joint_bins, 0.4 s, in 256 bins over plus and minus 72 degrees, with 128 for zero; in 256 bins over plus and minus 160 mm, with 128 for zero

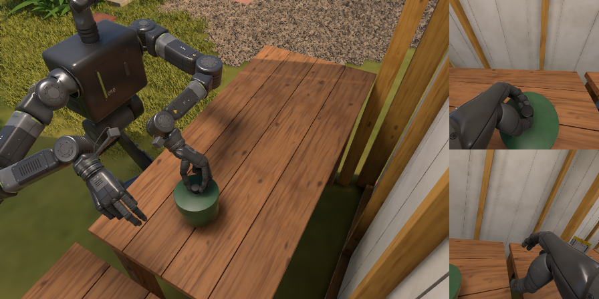R joints 32 72 -17 128 -144 73 -105, 486 -354 1088, 48 13 -86, 81 -45 38, 73, tips 15 3 124, 24 91 126, 6 91 125, -10 40 66, -22 39 60. L joints 84 -2 -90 86 36 -86 130, 517 -155 980, 25 -43 -87, -87 -50 -1, 21, tips 16 -28 124, 24 -64 125, 7 -64 125, -10 -43 56, -22 -42 50. Torso joints 309. Base. Camera 932 -595 1792, -38 56 -73, 84 54 -3

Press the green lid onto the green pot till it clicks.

128 128 128 128 128 128 128 195 128 128 128 128 128 128 128 128 128 128 128 128 128 128 128 131 128 129 129 131 127 128 17 128 128 128 128 128 128 128 128 128 128 128 128 128 128 128 128 128 128 128
